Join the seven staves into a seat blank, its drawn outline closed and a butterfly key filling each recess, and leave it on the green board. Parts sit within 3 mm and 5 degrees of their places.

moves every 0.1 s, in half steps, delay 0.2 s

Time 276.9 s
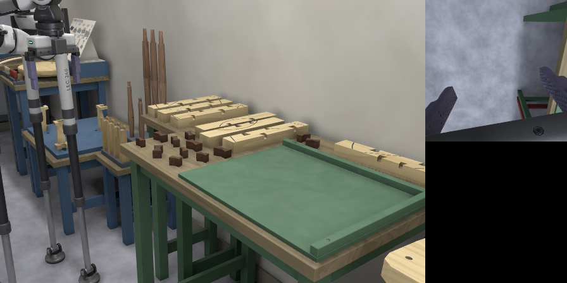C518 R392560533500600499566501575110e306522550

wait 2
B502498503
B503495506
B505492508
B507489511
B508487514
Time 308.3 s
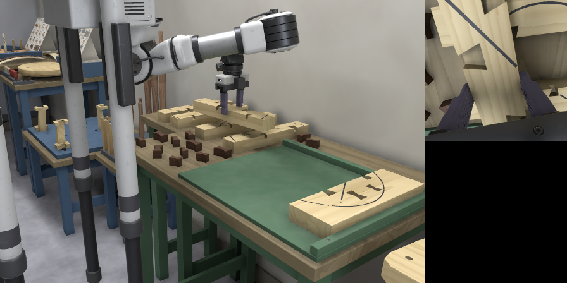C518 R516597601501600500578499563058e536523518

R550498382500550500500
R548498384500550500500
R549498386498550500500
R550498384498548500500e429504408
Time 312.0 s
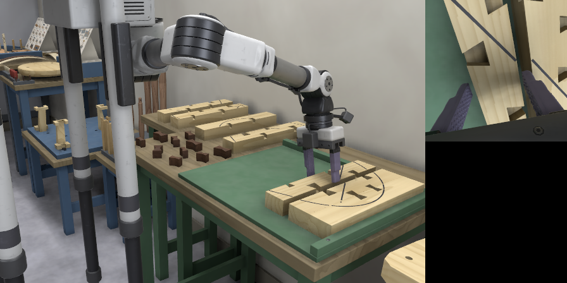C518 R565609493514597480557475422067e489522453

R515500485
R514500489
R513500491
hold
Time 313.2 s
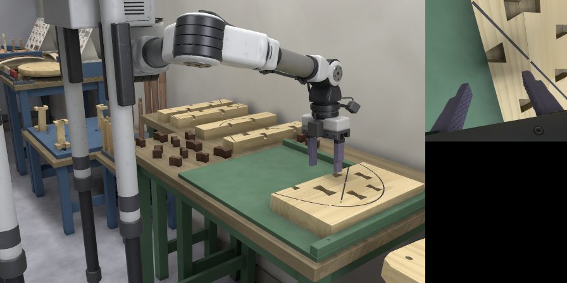C518 R564603501506600493559491420067e491522454

R450500620
R452500620500500502500
R452500620501500504500
R452502620
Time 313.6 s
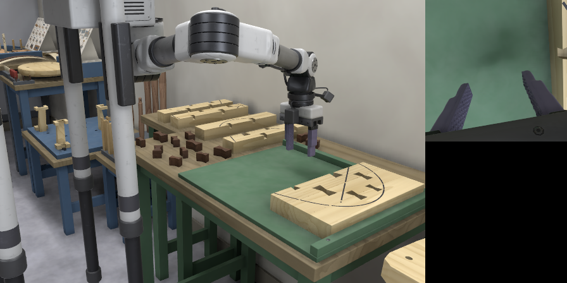C518 R555602524505600494559492419067e498520459

R450500620502500502500
R450500620
R452500620502500502500e569510580
R452500620e567514589
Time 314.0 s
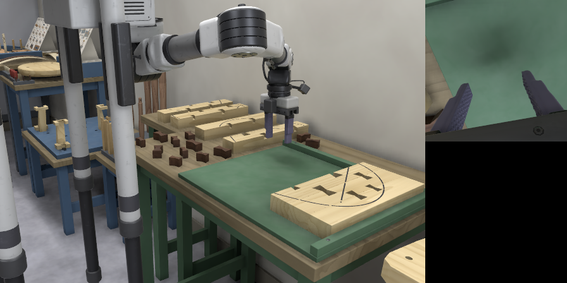C518 R544602551504600495559494419067e513519472

R452500620502500502500
R452500620
R452500620
R452500620502500502500
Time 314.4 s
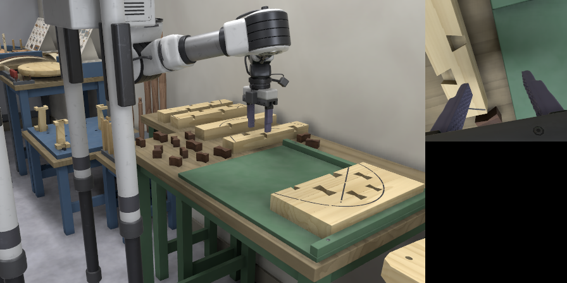C518 R533602577503600496559495419067e527521492

R452500620
R452500620
R453500622502500500500
R453500622504500501500
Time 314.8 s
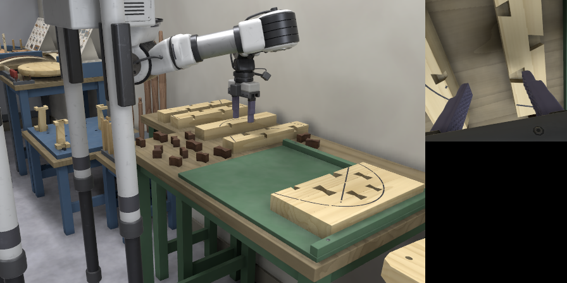C518 R522602604502600497559496419067e536522519

R452500620
R452500620
R453500622e474520617
R456500619502500500500e467522611
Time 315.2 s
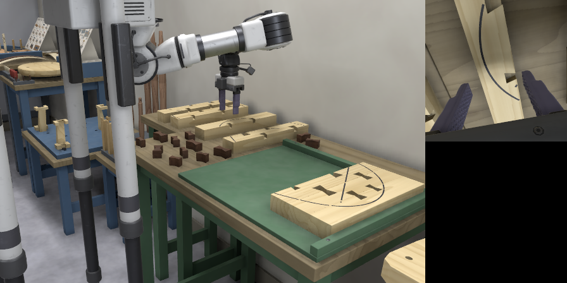C518 R511602630501600498559498419067e536525547

R457500613504500501500
R463506593
R474512573
R486520542
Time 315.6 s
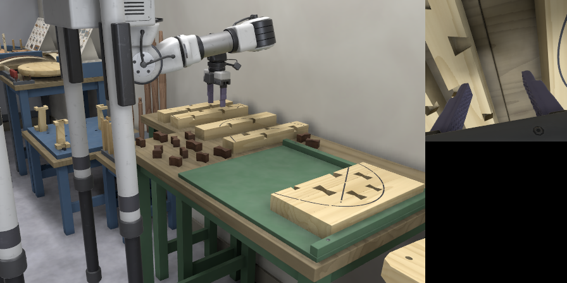C518 R501603656501600499559499419067e528529572

R495522517
R501514504
R502506500
hold
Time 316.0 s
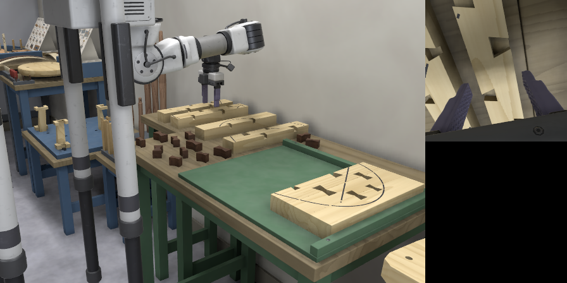C518 R496607667501600500559499419067e523533582

hold
R500520500
R500538500
R502542500
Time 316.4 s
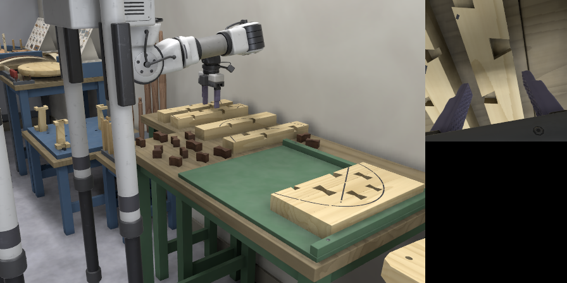C518 R497607666501600500559499419067e523533582

R502534500500500500460
R500520500500500500460
R500506500500500500460
hold
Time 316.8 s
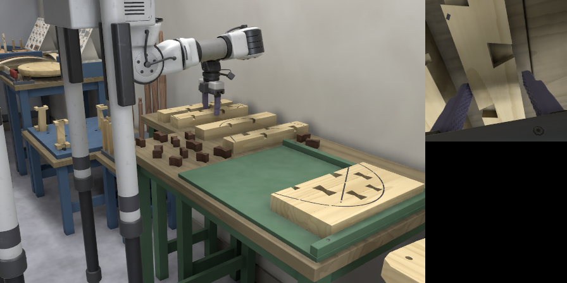C518 R497615666501600500559499419067e523537582

hold
R500500500500500500460
R500494500500500500490
R500466500500500500490
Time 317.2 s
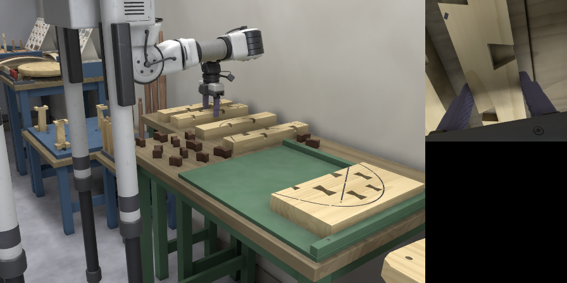C518 R497616666501600500559499419058e523538582

R502434498502500500490
R508410478
R515410452
R529444419498500500500
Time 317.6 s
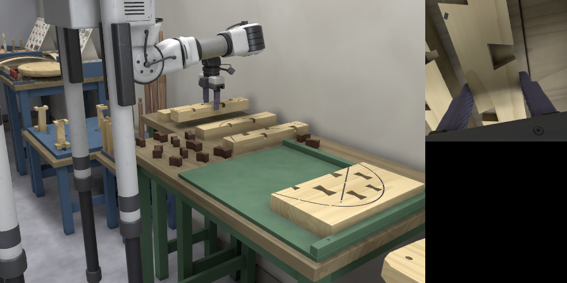C518 R497607666501600501559500419058e523534581

R538480393
R542498382
R541500380
R539500380
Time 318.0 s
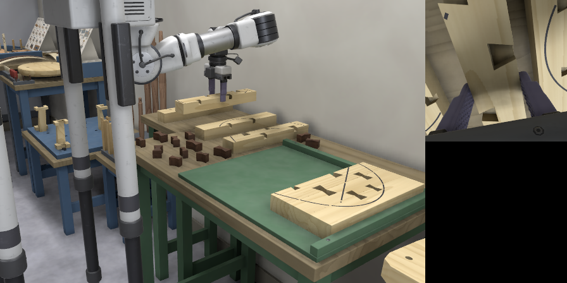C518 R504597647501600500559500419058e530525565

R539498380e516496376
R541498380
R541500380
R542500382
